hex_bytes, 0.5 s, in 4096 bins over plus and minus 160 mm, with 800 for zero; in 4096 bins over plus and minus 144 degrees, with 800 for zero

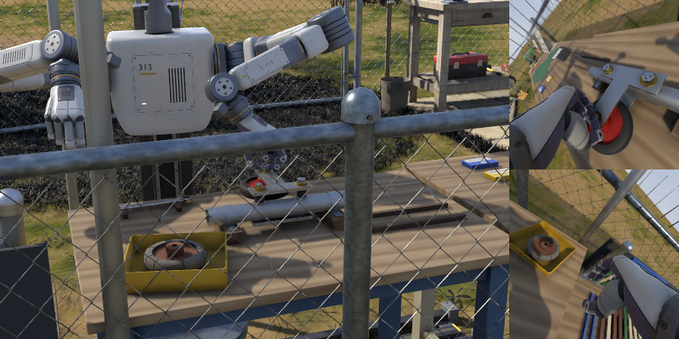R -374 429 1437, 0 100 0, 17 0 -99, 45, tips 15 17 124, 24 76 126, 6 77 125, -10 40 66, -21 39 59. L 13 550 1652, 0 100 1, -99 -1 17, 4, tips 18 -32 105, 18 -60 107, 7 -43 71, -10 -40 63, -21 -39 57. Base. Camera 651, -1 31 95, 100 2 0

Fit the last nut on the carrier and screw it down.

8008008008008008008948008008008008008008008008008008008008008008008187E68048067FEB64FFF8008008008008008008018007CA8027FB7CF7FE7F37D2800800800
